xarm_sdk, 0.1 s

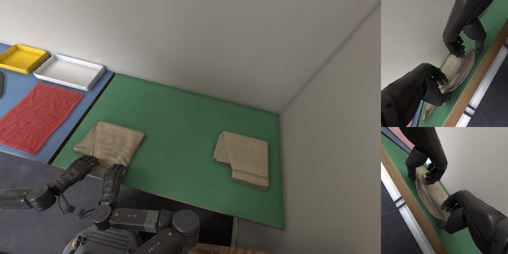R 426 -67 27, 58 -1 -81, 73 44 52, 28, tips 15 25 124, 21 68 125, 4 69 125, -13 69 122, -28 70 109. L 431 56 28, 59 -1 -81, -71 47 -52, 28, tips 14 -25 125, 21 -68 125, 4 -68 125, -13 -69 122, -28 -71 109. Base. Camera 227 -371 885, 54 3 -84, 22 -97 11
right.set_servo_cartesian([425.7, -67.5, 26.8, 147.3, 15.4, 111.2])
right.set_gripper_position(249)
right.move_thumb(14.8, 25.1, 124.5)
right.move_index(21.3, 67.9, 125.5)
right.move_middle(3.9, 68.6, 125.1)
right.move_ring(-12.9, 68.7, 122.0)
right.move_little(-27.8, 70.5, 109.4)
left.set_servo_cartesian([431.2, 55.6, 27.9, -147.1, 15.4, -113.6])
left.set_gripper_position(246)
left.move_thumb(14.5, -25.4, 124.6)
left.move_index(20.9, -68.3, 125.2)
left.move_middle(3.6, -68.2, 125.1)
left.move_ring(-13.0, -69.3, 121.5)
left.move_little(-27.6, -71.0, 109.4)
base.move(0.0, 0.0, 0.0)

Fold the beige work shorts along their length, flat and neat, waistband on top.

right.set_servo_cartesian([416.8, -67.5, 25.9, 150.7, 14.1, 112.0])
right.set_gripper_position(256)
right.move_thumb(15.0, 24.3, 124.4)
right.move_index(21.3, 68.6, 125.4)
right.move_middle(3.9, 69.3, 125.1)
right.move_ring(-12.8, 69.4, 122.0)
right.move_little(-27.8, 71.1, 109.4)
left.set_servo_cartesian([421.7, 55.4, 26.1, -150.6, 13.9, -114.4])
left.set_gripper_position(251)
left.move_thumb(14.6, -24.8, 124.7)
left.move_index(20.9, -68.8, 125.2)
left.move_middle(3.7, -68.7, 125.1)
left.move_ring(-13.0, -69.8, 121.5)
left.move_little(-27.6, -71.6, 109.4)
base.move(0.1, 0.0, 0.0)
